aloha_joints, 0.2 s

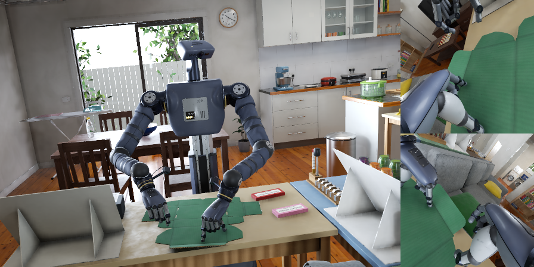R joints 39 29 -45 81 47 -48 4, 634 -121 85, 10 14 -98, 86 49 16, 42, tips 16 6 122, 15 81 115, 6 44 74, -10 40 66, -21 39 60. L joints 40 16 -48 66 52 -52 -23, 611 55 14, 2 -1 -100, -64 77 -2, 65, tips 15 10 124, 15 -96 127, 6 -45 63, -10 -43 56, -22 -42 51. Torso joints 751. Base. Camera 1758 112 659, -98 -6 -21, -4 99 -9
[0.703, 0.281, -0.835, 1.155, 0.906, -0.903, -0.401, 0.68, 0.015, 0.010, 0.124, 0.015, -0.096, 0.127, 0.006, -0.045, 0.063, -0.010, -0.043, 0.056, -0.022, -0.042, 0.051, 0.685, 0.499, -0.794, 1.415, 0.825, -0.840, 0.065, 0.43, 0.016, 0.006, 0.122, 0.015, 0.081, 0.115, 0.006, 0.044, 0.074, -0.010, 0.040, 0.066, -0.021, 0.039, 0.060, 0.751, 0.000, 0.000, 0.000]

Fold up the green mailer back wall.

[0.696, 0.273, -0.838, 1.116, 0.917, -0.889, -0.426, 0.52, 0.015, -0.003, 0.127, 0.016, -0.092, 0.128, 0.006, -0.045, 0.063, -0.010, -0.042, 0.057, -0.022, -0.042, 0.052, 0.681, 0.530, -0.810, 1.421, 0.890, -0.836, -0.023, 0.32, 0.015, 0.016, 0.106, 0.016, 0.078, 0.107, 0.006, 0.043, 0.074, -0.010, 0.040, 0.067, -0.021, 0.039, 0.060, 0.750, 0.000, 0.000, 0.000]
